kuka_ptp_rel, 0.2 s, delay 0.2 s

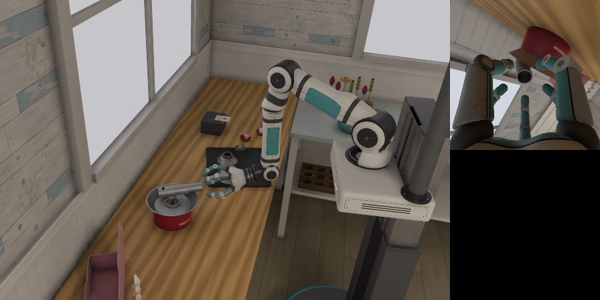R joints 28 68 115 -42 -78 -68, 612 -107 903, 94 24 -26, -12 91 41, 71, tips 0 -43 147, 41 -13 147, 25 35 147, -26 35 147, -42 -14 147. Torso joints 813. Base. Camera 418 1352 2004, 8 -84 -53, -99 -12 5

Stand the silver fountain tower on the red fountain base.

PTP_REL {A1 -1.13, A2 0.77, A3 -1.83, A4 0.88, A5 0.18, A6 0.80}
GRIP(54.5)
SET_thumb({thumb_x 0.0, thumb_y 4.8, thumb_z 0.0})
SET_index({index_x -3.7, index_y 1.4, index_z 0.0})
SET_middle({middle_x -2.2, middle_y -2.4, middle_z 0.0})
SET_ring({ring_x 2.2, ring_y -2.8, ring_z 0.0})
SET_little({little_x 3.4, little_y 1.3, little_z 0.0})
